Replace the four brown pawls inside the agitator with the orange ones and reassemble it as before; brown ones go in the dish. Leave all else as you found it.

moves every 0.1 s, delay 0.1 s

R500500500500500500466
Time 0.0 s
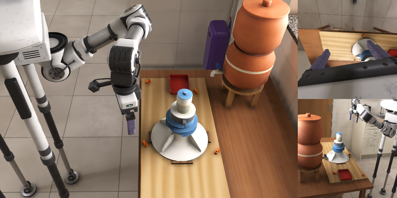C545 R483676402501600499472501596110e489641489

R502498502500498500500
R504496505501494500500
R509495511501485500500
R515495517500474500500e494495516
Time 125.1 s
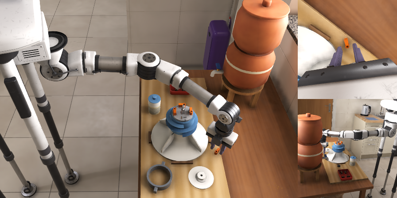C545 R572759428500600500578500438028e500690481

R500509500500501500481
hold
hold
hold
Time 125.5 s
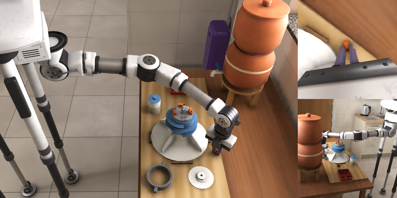C545 R572762428500600500578500437012e500691481

R500500500
R500495500500500500496
R500488500
R499475501
R496463501
R491452503
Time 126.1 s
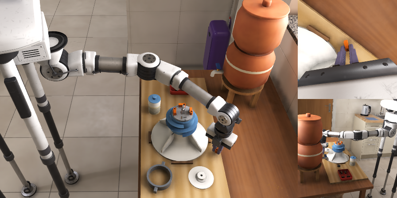C545 R572757428500600500578500437012e500688482

R485445504500501500500
R479443507500507501500
R474443509500515501500
R468447510500524501500
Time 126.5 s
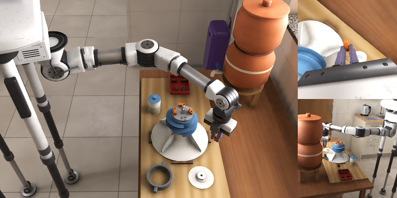C545 R567737430501600500575499434012e499677491

R465451511500531501500e488478533
R461456512500535501500e487482533
R458460514499536501500
R456468514500532501500
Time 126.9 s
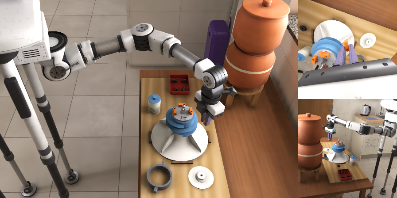C545 R553717434501600500545500411012e495667503

R457477514500526501500
R464492510500518501500
R474505508500512501500
R486516504
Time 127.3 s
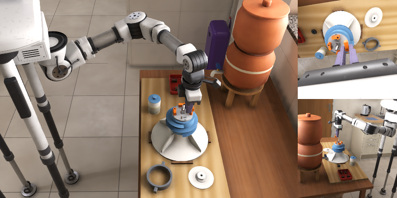C545 R536707440501600500510500400012e489663516

R495521501500502501500
R499518500
R501512500
hold
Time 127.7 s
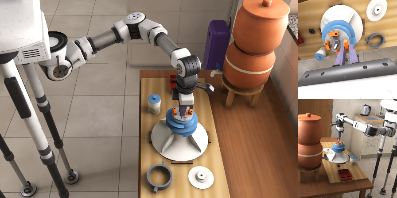C545 R533714441500600500505500400012e488666519

R500502500
hold
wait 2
R500501500
R500503500
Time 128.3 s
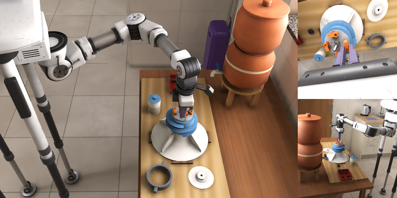C545 R533715441500600500505500400012e488667519

R500505500
R500506500
R500505500
R500505500
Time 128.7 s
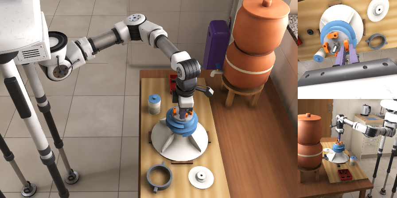C545 R533717441500600500505500400012e488668519

R500505500
R500505500
R500505500
R500505500500501500500
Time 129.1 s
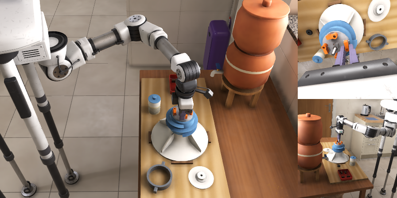C545 R533719441500600500505500400012e489669519

R500504500
hold
R500502500
hold
hold
R500500500
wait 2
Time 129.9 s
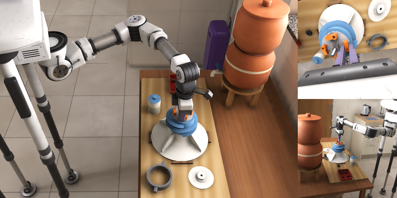C545 R533720441500600500504500400012e489669519

hold
R500500500500500500510
R500500500500500500509
hold
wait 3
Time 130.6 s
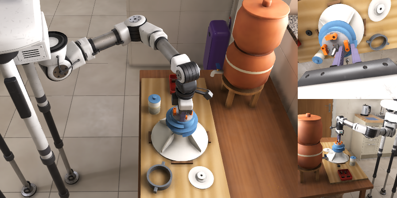C545 R533720441500600500504500400021e489669519

R500498500
R500492500
R501482500
R501470500
R499465497500499500500
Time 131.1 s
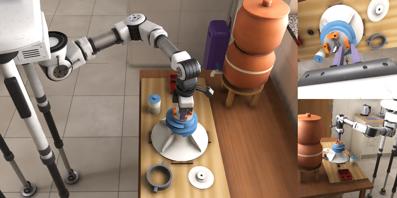C545 R533715441500600500504500400021e488668519

R495473491500496500500
R491488482500491500500
R486505471500483500500
R482517463500475500500
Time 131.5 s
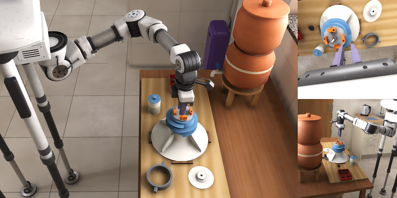C545 R531707436500600500512500401021e489662516

R480527460500468500500
R480532460500463500540
R481537461500461500540e512511474
R481541463500462500540
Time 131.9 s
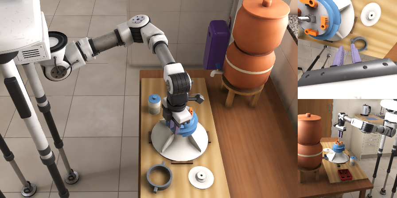C545 R523718420500600500555500416021e493662507

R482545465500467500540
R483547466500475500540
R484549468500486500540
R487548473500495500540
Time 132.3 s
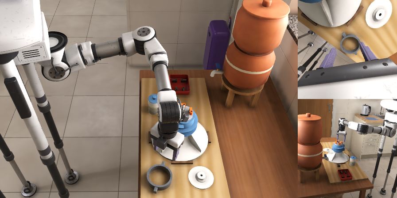C545 R516736406500600500584500445077e497668496

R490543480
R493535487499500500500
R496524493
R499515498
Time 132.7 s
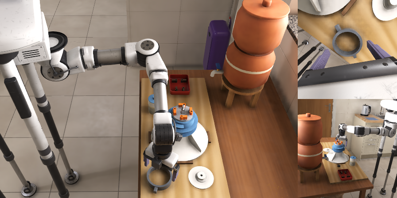C545 R512752399500600500585500447110e500677487

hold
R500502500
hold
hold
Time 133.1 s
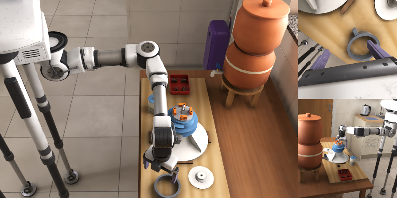C545 R512755398500600500585500447110e500679486

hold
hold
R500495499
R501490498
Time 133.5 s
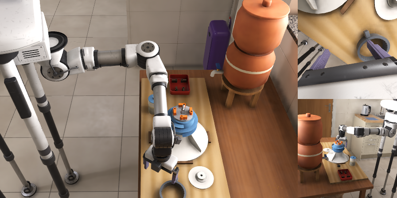C545 R512755398500600500585500447110e500679486

R506488492
R511490485
R514499478
R516507477
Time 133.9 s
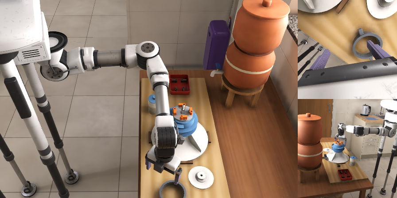C545 R514751394500600500585500447110e500677483

R512512482
R508509489
R503505495
hold
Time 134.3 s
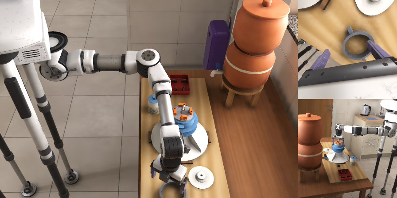C545 R519754388500600500585500447110e500680475

hold
R500500500
hold
R501496499
R501490499
R504489494
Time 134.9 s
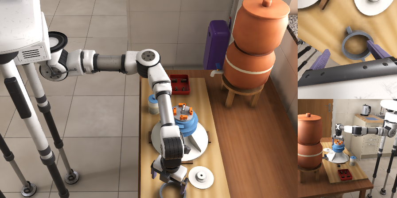C545 R519754387500600500585500447110e500680475

R509495486
R511504482
R510510485
R507510491
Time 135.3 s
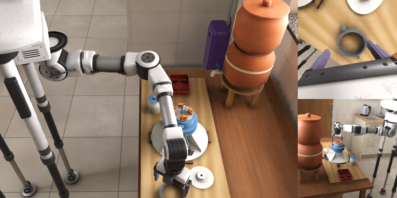C545 R522752383500600500585500447110e500680470

hold
hold
hold
R499505500
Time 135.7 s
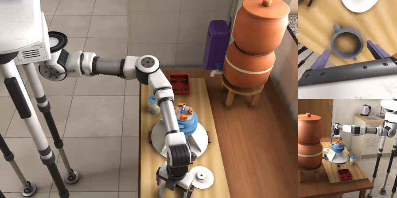C545 R523754381500600500585500447110e500682467

R499511500
R499516500
R500516500
R500512500
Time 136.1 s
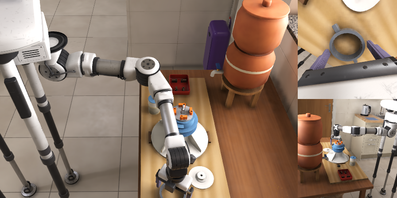C545 R523759381500600500585500447110e500683466

R500508500500500500484
hold
hold
hold
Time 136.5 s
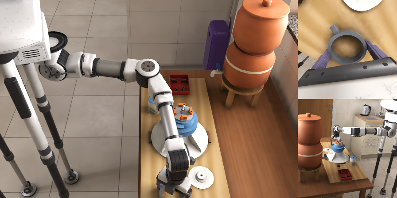C545 R523762381500600500585500447099e500685466

R500499500
R500495500
R500489501500500500492
R501476505500499500500
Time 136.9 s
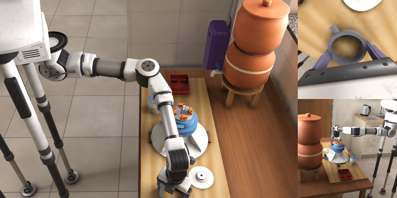C545 R523761381500600500585500447099e500685466

R502464512500498500500
R504452522500497500500
R505447530500496500500
R506445536501494500500e497471535
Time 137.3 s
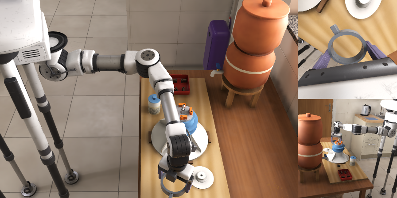C545 R524745387500600499586499450099e500678472

R507445540501493500500e495473536
R507447543501492501500
R508450547500492501500
R508453549500492501500
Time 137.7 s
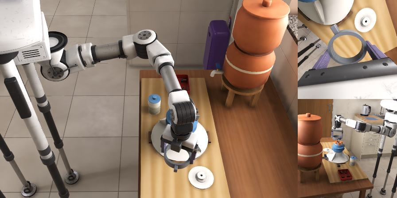C545 R527724403500600500591500459099e498666487

R509456552500492500500
R509461555501492500500
R510467559500492500500
R510477561500493501500
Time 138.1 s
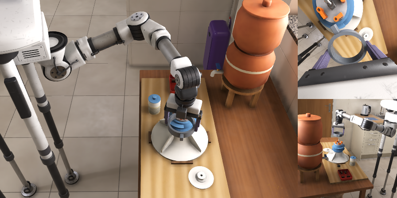C545 R531707424501600500595499469099e492657503

R509487560500495501500e480499541
R508503549501496500500
R505516535
R503525518501499500500
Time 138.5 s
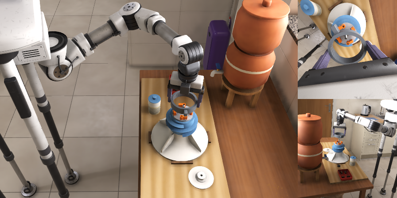C545 R534704446501600500597499476099e485655520

R501526506
R500521500
R500513500
R500506500
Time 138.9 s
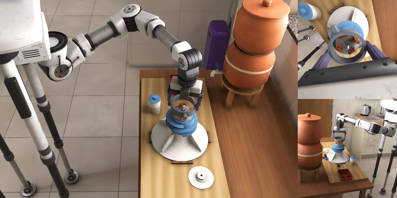C545 R535713449500600501597500476099e484659523

hold
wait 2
R500500500
R501503500
R501505499
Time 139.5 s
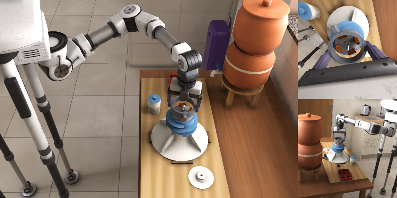C545 R535714449500600500597500476099e484660523

R501506499
R500505500
R500505500
R500505500
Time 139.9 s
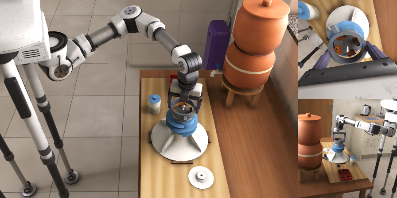C545 R535717449500600501597500476099e484661523

R500505500
R500505500
R500505500
R500505500
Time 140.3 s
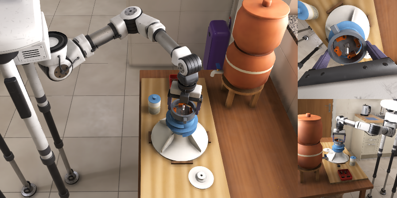C545 R535719449500600500597500476099e485662524

R499506500
R499506500
R500505500
R501504500
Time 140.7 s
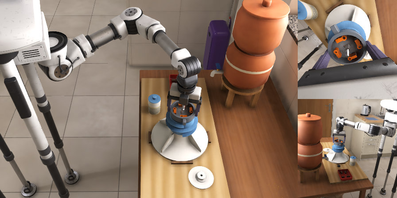C545 R535721449500600500597500476099e485663524

hold
hold
hold
R500499500499500500511
hold
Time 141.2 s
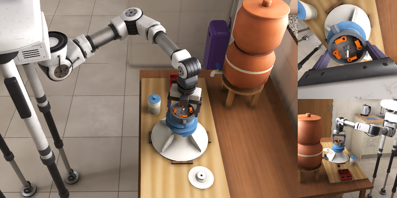C545 R535722449500600500597500476099e485664524

hold
hold
hold
R500495500
R500487500
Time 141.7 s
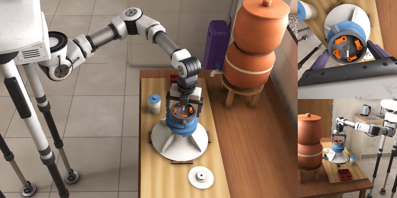C545 R535722449500600500597500476110e485664524

R500472500
R501461500501500500460
R505456496500500500460
R511460491500499500460e506486483
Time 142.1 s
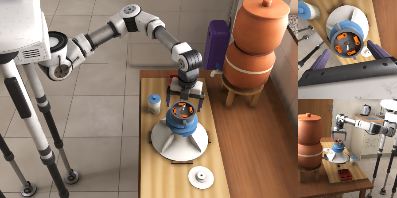C545 R535712449501600500597499476110e484659523

R520479481
R527500471500500500460
R530524462500500500460
R529538457500499500472
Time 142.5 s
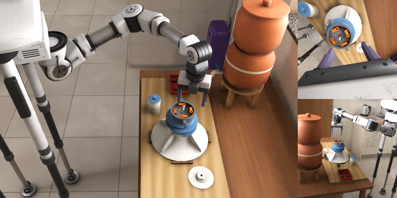C545 R542702442500600500597500477073e488656514

R523548455
R518551454500499499500
R513554455500499499500
R509555456500498499500
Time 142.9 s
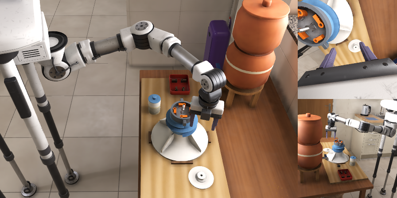C545 R552719424499600500598501478070e497665496

R505557457
R501557460500499499500
R498553467
R497546474
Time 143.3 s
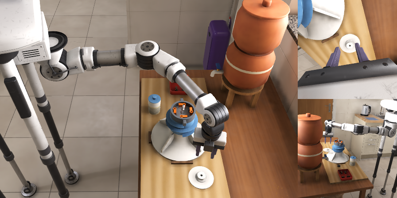C545 R554741407499600500598500480045e500676479

R497534484
R498523492
R500511499
hold
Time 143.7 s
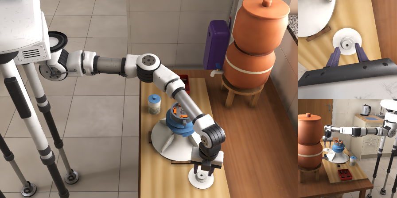C545 R553755400500600500598500480045e500684472

R500500500
hold
hold
R500503500
R500507500
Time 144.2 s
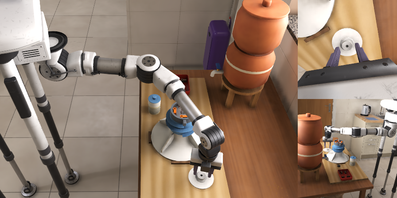C545 R553756400500600500598500480045e500685472

R499510499
R500509499
R500507500
R500505500500500500479
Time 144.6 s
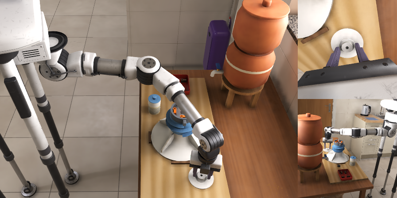C545 R553760399500600500598500480045e500686471

hold
R500501500
hold
hold
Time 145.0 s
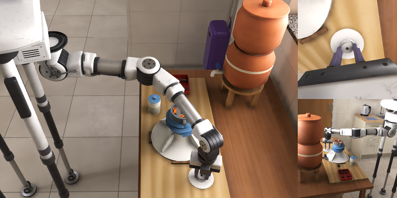C545 R553761399500600500598500480031e500687471

hold
R500499500
R500495500
R500489500500500500490
R500476501
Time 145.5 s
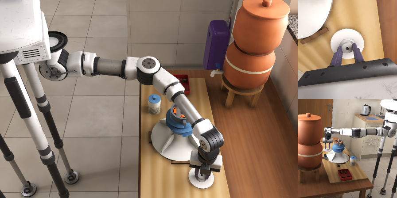C545 R553760400500600500598500480030e500687471

R499463502
R498449506
R496442511
R495439518
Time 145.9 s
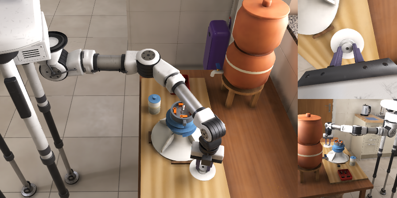C545 R552744401501600500598499480030e500679474

R492440523500501501500
R489442530
R487445535500502501500e491473536
R485451542e488476541
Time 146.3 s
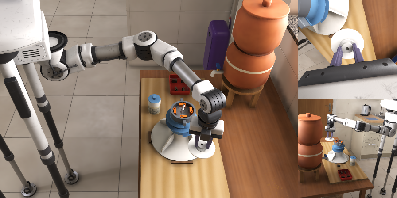C545 R549720411500600500598500479030e499666484

R483457546e485478544
R481465552501501500500e481481549
R480472555
R480485554500501501500
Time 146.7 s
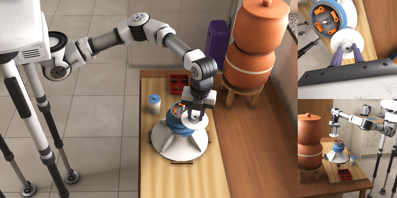C545 R542703430501600500597499477030e493657502

R482496548
R487508534
R492514521
R497514510
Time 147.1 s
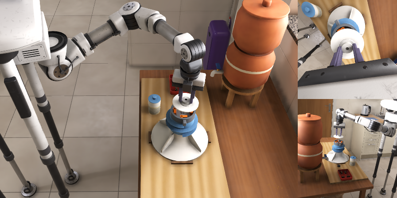C545 R535703447500600500597500477030e485655520

R499510503
R500506500
hold
R500500500
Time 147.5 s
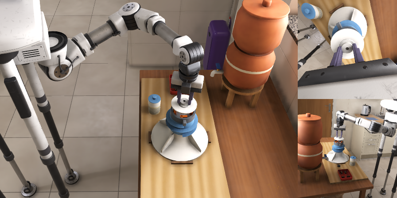C545 R535706449500600500597500477030e484657522

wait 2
R500501500
R500503500
R500505500
R500505500
